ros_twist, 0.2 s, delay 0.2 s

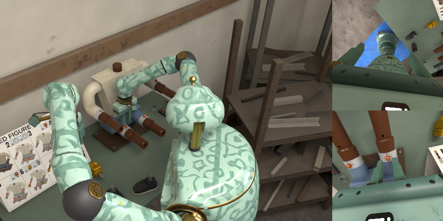R 396 -484 180, 0 -1 -100, 57 82 0, 22. L 403 83 512, 0 0 -100, 0 -100 0, 110. Base. Camera 29 788 1268, 11 -78 -61, -99 -15 2

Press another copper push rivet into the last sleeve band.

right_twist: {linear: {x: 0.000, y: 0.000, z: 0.000}, angular: {x: 0.00, y: 0.00, z: 0.00}}
right_gripper: {position: 0.022}
left_twist: {linear: {x: 0.000, y: 0.000, z: 0.000}, angular: {x: 0.00, y: 0.00, z: 0.00}}
left_gripper: {position: 0.110}
cmd_vel: {linear: {x: 0.000, y: 0.000}, angular: {z: 0.00}}
